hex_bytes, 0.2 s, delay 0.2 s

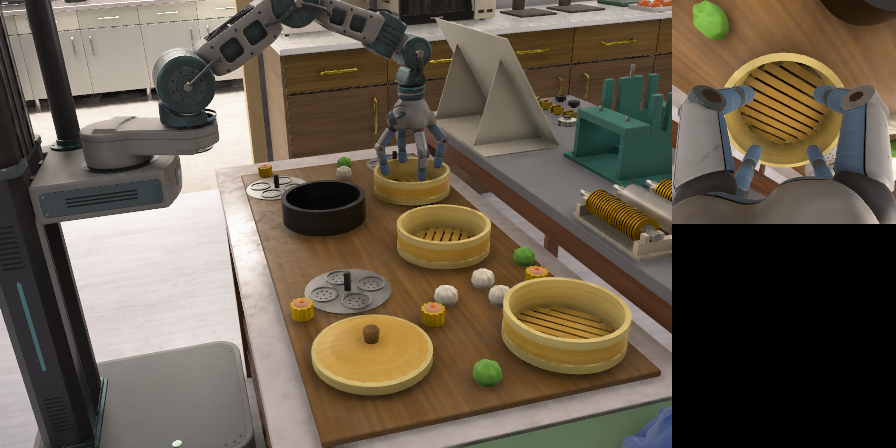R 149 513 1430, 0 100 0, -23 0 97, 108, tips 0 -63 157, 64 0 158, 0 63 158, -63 0 158. Base. Camera 1306, -2 42 91, 100 5 0

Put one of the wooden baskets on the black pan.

8037FF81B800800800510800800800800800800800800800800800800800800800
